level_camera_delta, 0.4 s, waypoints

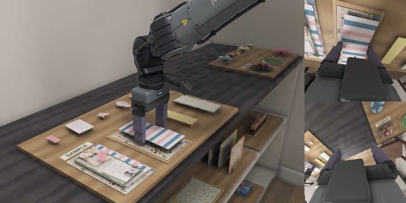R 288 158 1220, 0 100 0, 83 0 55, 94. L -1 382 687, 0 100 0, 59 0 81, 79. Base. Camera 1224, 0 40 91, 100 -1 0

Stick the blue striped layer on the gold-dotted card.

L499508500500500500496 B500500500
